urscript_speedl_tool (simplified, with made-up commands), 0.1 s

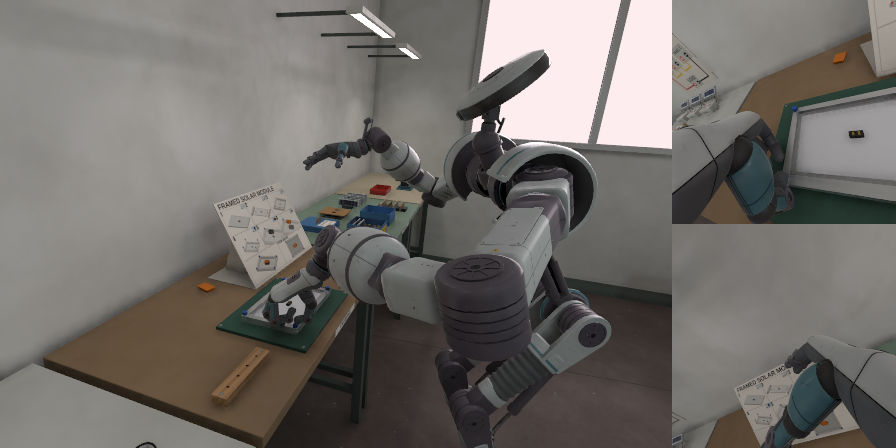R -40 219 1415, -50 43 -76, -81 9 58, 119, tips 21 -14 152, 30 130 154, 6 130 155. L -96 555 861, 4 100 1, 98 -4 20, 8, tips 23 -39 129, 26 -80 135, 8 -54 93. Camera 1385, 1 30 95, 100 -4 0

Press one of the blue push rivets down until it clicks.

right: speedl(in_tool([0.000, 0.000, 0.000, 0.00, 0.00, 0.00]), a=5)
right: rq_move(0)
right: set_thumb([0.000, 0.000, 0.000])
right: set_index([0.000, 0.000, 0.000])
right: set_middle([0.000, 0.000, 0.000])
left: speedl(in_tool([0.000, 0.000, 0.000, 0.00, 0.00, 0.00]), a=5)
left: rq_move(231)
left: set_thumb([0.000, 0.000, 0.000])
left: set_index([0.000, 0.000, 0.000])
left: set_middle([0.000, 0.000, 0.000])
